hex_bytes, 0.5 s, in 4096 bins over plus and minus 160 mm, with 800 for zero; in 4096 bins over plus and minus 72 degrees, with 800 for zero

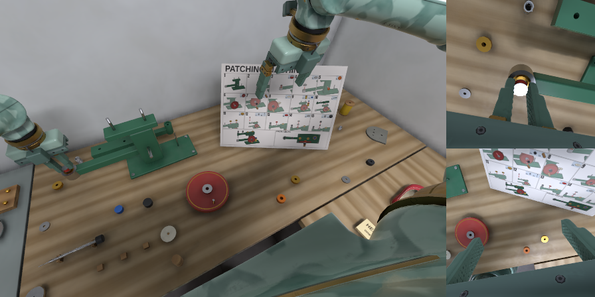R 142 281 412, -9 98 18, 90 0 43, 110. L -477 489 312, 1 100 1, 90 -1 44, 18. Base. Head -26 52. Camera 603, 0 79 61, 100 0 0

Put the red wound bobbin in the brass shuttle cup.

8008008008008008000007FE7FF884800800800FFF800800800800800
